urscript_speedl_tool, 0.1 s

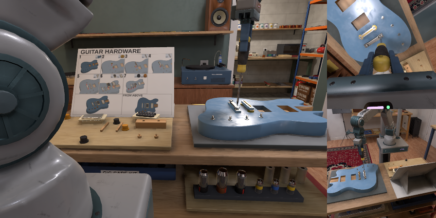R 241 11 605, 0 100 -1, -53 -1 -85, 31. Camera 1134, -1 31 95, 100 2 0

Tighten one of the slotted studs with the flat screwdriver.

speedl(in_tool([0.004, -0.011, -0.005, 0.01, -0.05, -2.18]), a=5)
rq_move(205)
